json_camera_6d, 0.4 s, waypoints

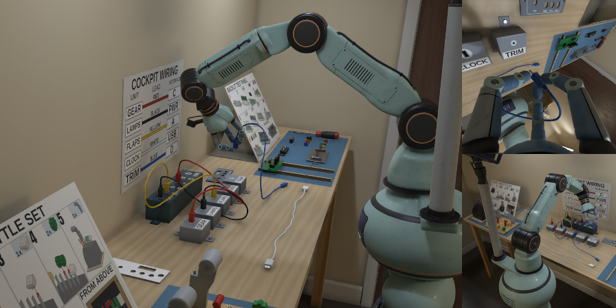R 10 -39 1786, 46 60 65, 56 -77 32, 17, tips 0 -25 147, 12 4 145, -12 4 145. Base. Camera 636, 7 -96 -29
{"arm": {"position": [0.010, -0.039, 1.786], "rotation": [-0.693, -0.215, 0.688, 0.557, -0.767, 0.320], "gripper": 0.017, "thumb": [0.000, -0.025, 0.147], "index": [0.012, 0.004, 0.145], "middle": [-0.012, 0.004, 0.145]}, "base": [0.000, 0.000, 0.000]}

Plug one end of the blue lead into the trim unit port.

{"arm": {"position": [0.002, 0.007, 1.809], "rotation": [-0.687, -0.247, 0.683, 0.546, -0.796, 0.261], "gripper": 0.002, "thumb": [0.000, -0.025, 0.147], "index": [0.002, 0.003, 0.140], "middle": [-0.002, 0.003, 0.140]}, "base": [0.000, 0.000, 0.000]}
